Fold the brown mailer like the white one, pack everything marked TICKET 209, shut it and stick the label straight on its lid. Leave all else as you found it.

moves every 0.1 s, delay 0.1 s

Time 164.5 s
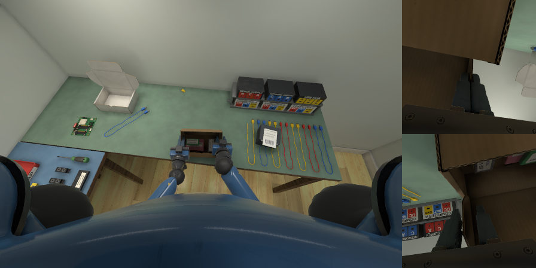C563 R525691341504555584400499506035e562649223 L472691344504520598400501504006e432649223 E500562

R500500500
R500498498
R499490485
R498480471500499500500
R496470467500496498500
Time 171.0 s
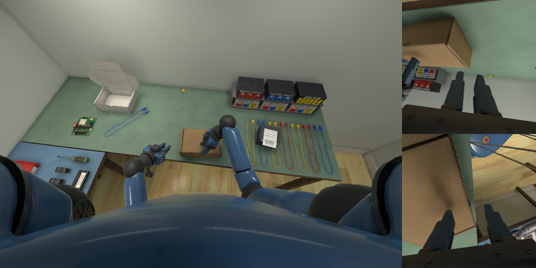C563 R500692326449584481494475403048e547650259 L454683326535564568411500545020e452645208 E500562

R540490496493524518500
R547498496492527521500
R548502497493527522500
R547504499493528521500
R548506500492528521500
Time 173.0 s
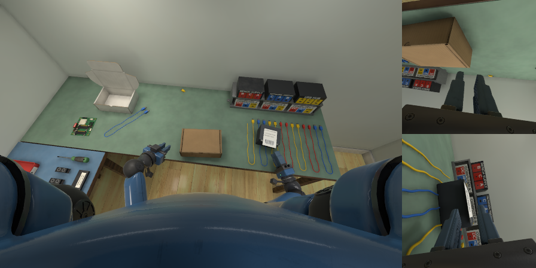C563 R602701323477499597500400499030e557652244 L454683326535564568411500545020e452645208 E500562

hold
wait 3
R499500501
hold
hold
hold
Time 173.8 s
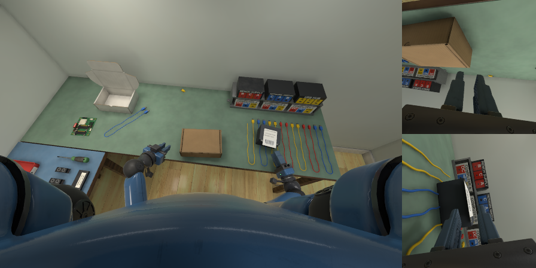C563 R601701323477500597500400500030e556652244 L454683326535564568411500545020e452645208 E500562

R497500512
R495500523
R494500525
R495500521
R497500512
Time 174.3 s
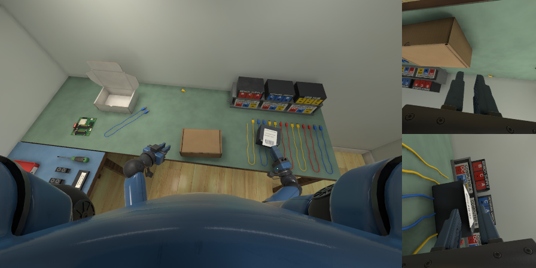C563 R599701333477500597500400500030e557652245 L454683326535564568411500545020e452645208 E500562

hold
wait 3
R500500500500500500470
hold
hold
hold
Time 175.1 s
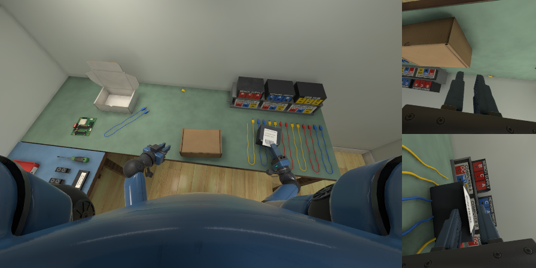C563 R599701334477500597500400500030e558651246 L454683326535564568411500545020e452645208 E500562

hold
hold
hold
hold
hold
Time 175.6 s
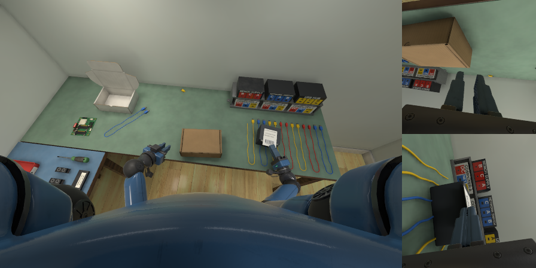C563 R599701334477500597500400500000e558651246 L454683326535564568411500545020e452645208 E500562

hold
R498490496 L522499513497507502480
R497479491 L545499526494514505500
R495471485 L551498531492516506500
R497465486498500501500 L550497531491516507500
R505462496492498503500 L550496530490516508500
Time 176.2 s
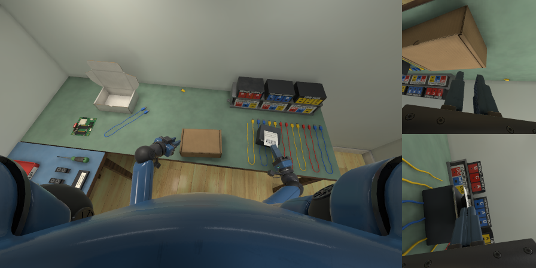C563 R598693331477500597500400500000e550652241 L469683335541571557419499559016e443649222 E500562

R512463509485496505500 L551497528490515508500
R501470517477495506500 L551503528490513509500
R483478520472496506500 L548509525491511508500
R465487518472499502500 L529506514495506504500
R452492515475501497500 L508501504499502501500
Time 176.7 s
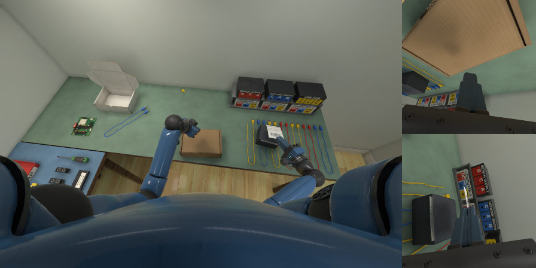C563 R596676335470531590507406534000e546652239 L497684351540586532438500578000e448650257 E500562

R446495511482502493500
R445498508489503491500 L497499498
R446501507496503491500
R448503506502501491500
R447505504507499492500
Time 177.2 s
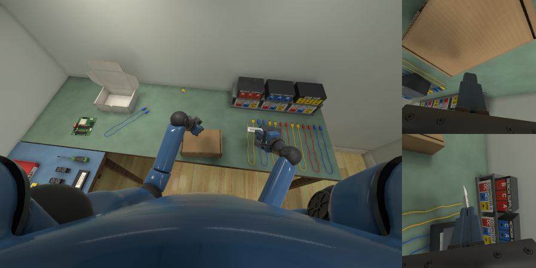C563 R568673342481559578499420560000e544650226 L499684352540587531439500579000e451650260 E500562

R445505501512498494500
R443507497517496497500
R442509493520494500500
R442512489520491503500
R443515486519489506500
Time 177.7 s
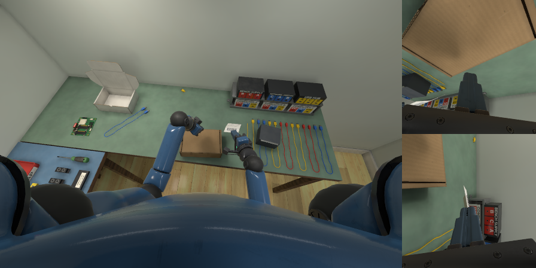C563 R537676342482540590488408538000e554646210 L499684352540587531439500579000e450650260 E500562

R449518485517490507500
R452518484514490507500
R450520481513488508500
R451520480512488508500
R469514486507492505500
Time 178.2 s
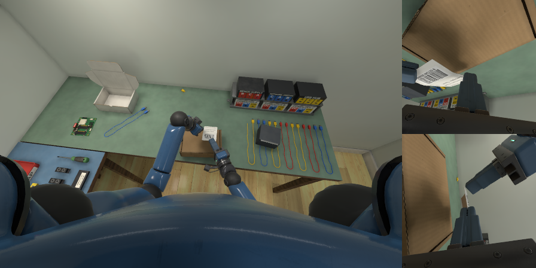C563 R509684334460507591496400506000e565647216 L499684352540587531439500579000e450650260 E500562

R490506495
hold
hold
hold
hold
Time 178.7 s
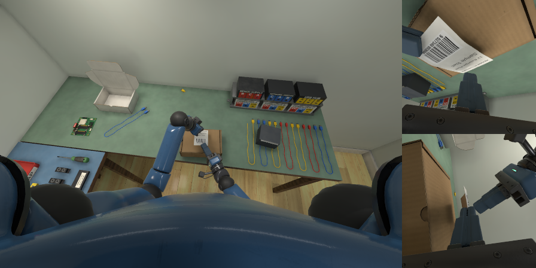C563 R501688331453500588500400500000e566648220 L499684352540587531439500579000e450650260 E500562

R501501500
R501502500
R500501500
hold
hold
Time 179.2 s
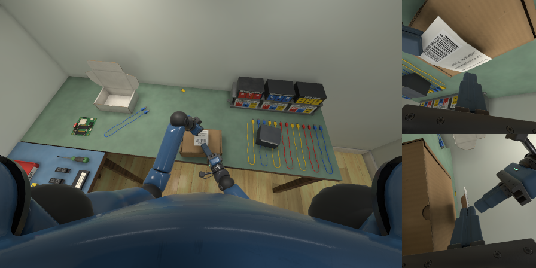C563 R501688331454500589500400500000e566648220 L499684352540587531439500579000e450650260 E500562

hold
R500510502500501500500
R499520503500502500500 L500501500
R499520501 L500509500
R499515499 L500518500
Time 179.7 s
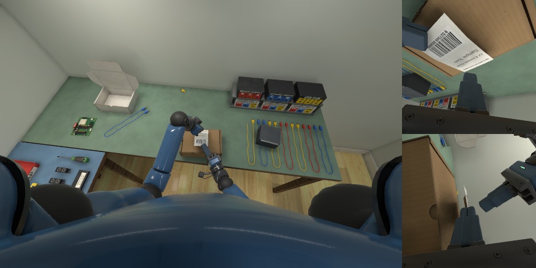C563 R501693331455500589500400500000e564649223 L499684352540587531439500579000e450650260 E500562

R500508499 L500522499
R500502500 L500521499
L500519500
L500516500
L500513500
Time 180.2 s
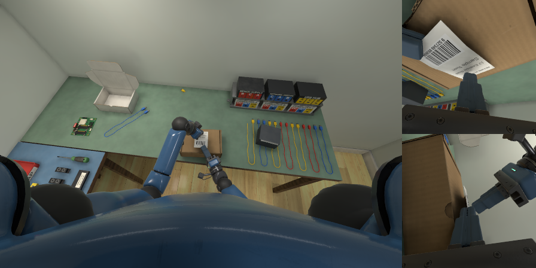C563 R500697331455500589500400500000e563649225 L499695352540587530439500579000e449650259 E500562

L500511500
hold
hold
L500502500
hold
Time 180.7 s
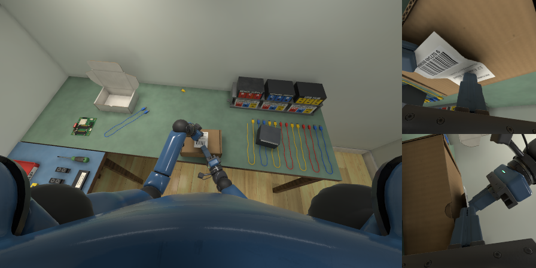C563 R500697331455500589500400500000e563650226 L499699352540586531439500579000e449650258 E500562

R500498499500500500512
R500496499
R500496499
hold
R503499494
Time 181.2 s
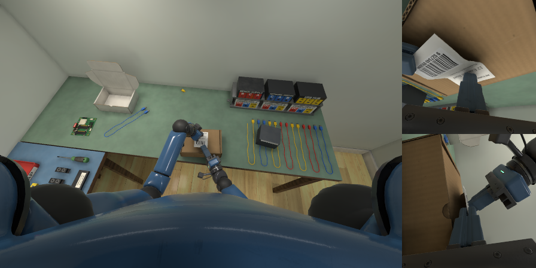C563 R500696331455500589500400500010e563649225 L499699352540587531439500579000e449650258 E500562

R508499486
R513499477 L499500497
R515497471 L500495493
R517493468 L500494487
R517488466 L500497480
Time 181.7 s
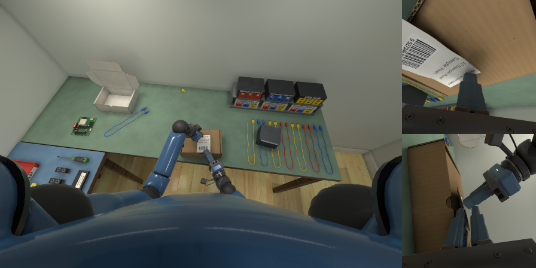C563 R505695322455500589500400500012e569647218 L499699350540587530439500579000e449650256 E500562

R516485465 L499503481
R516485466 L499508488
R513489475 L500508496
R506496490 L500504500
R501500499 L500500497
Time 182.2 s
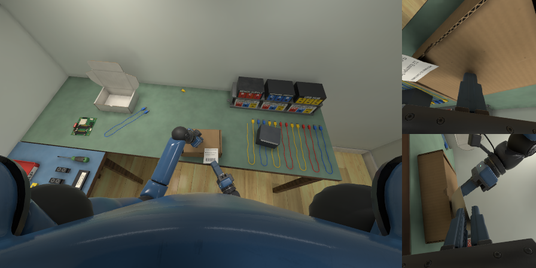C563 R514688305455500589500400500012e587638211 L499700343540586531439500579000e447651251 E500562

L500496492
L499494485
L499497479
L500502480
L500507488
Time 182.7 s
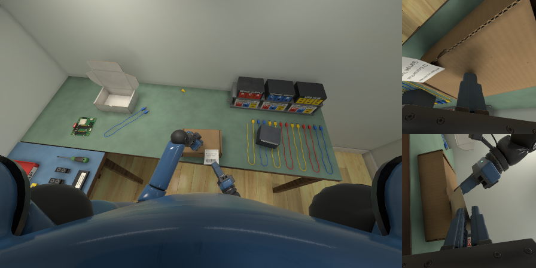C563 R514688304455500589500400500012e588638211 L498699336540587531439500579000e445652244 E500562

L500508495
L500504499
R500500501
hold
hold
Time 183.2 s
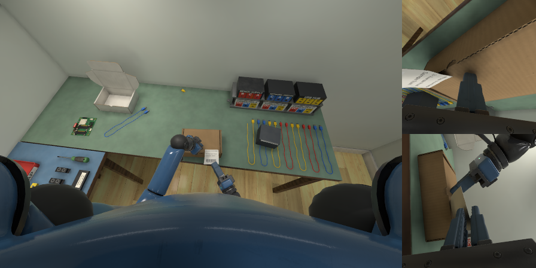C563 R514688304455500589500400500012e588638211 L498700333540586531439500579000e443652242 E500562

hold
hold
R500499500
hold
hold
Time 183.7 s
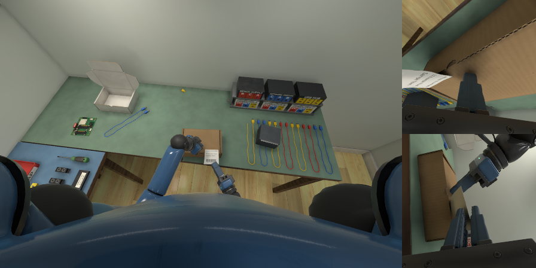C563 R514688304455500589500400500012e588638212 L498700334540586531439499579000e443652242 E500562

hold
R500500501500500500540 L498486498499500500540
R500500501500500500540 L496467496499500500540
R499499500500500500540 L491456493500500500540
R499499499500500500540 L485455488500500500540
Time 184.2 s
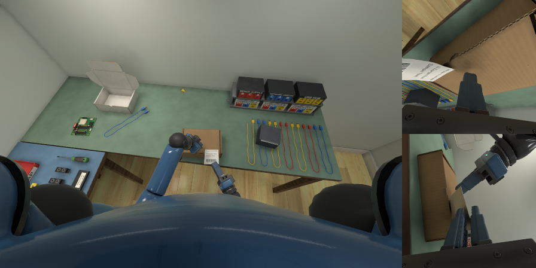C563 R514688304455500589500400500016e588638211 L497693332540587531439500579000e443652241 E500562

R500500499500500500530 L482455486500500500540
L483458487500500500540
L489475492499500500534
L497492498
hold
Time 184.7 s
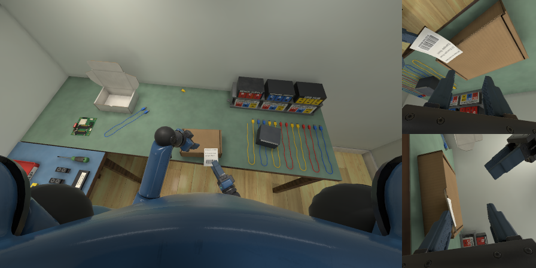C563 R514688304455500589500400500061e588638212 L489672326540586531439500579055e443652239 E500562

hold
hold
hold
R499500502500500500460
R498502504500500500460
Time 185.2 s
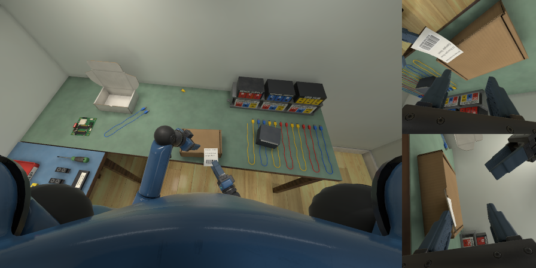C563 R514688304455500589500400500061e588638212 L489672326540587530439500579060e443652239 E500562

R498505504500500500460
R498508504
R499510502500500500460
R500510500500500500460
R500510500500500500471
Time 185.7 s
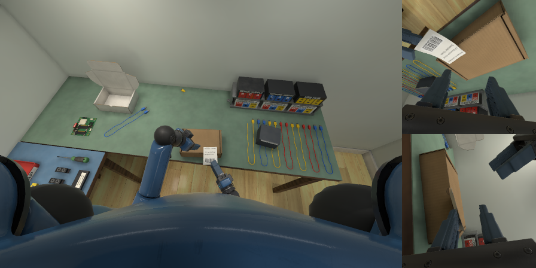C563 R513691306455500589500400500029e584640212 L489672326540587530439500579060e443652239 E500562

R500509500
hold
R500501500
hold
hold
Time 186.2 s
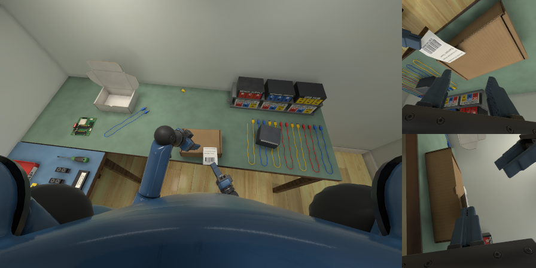C563 R513695306455500589500400500000e583641213 L489672326540587530439500579060e443652239 E500562

R498486503 L506508516500500500460
R495475508 L512516533500500500460
R487483526 L514519539500500500460
R477495544 L514519538
R473499552 L513519538
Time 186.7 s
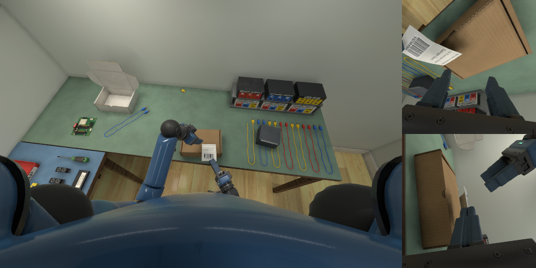C563 R510688312455500589501400500000e580641211 L493677338540587530439501579060e446652249 E500562

R474500548 L512517536501500500460
R485500529 L507510522501500500467
R496500508 L503503506
hold
hold
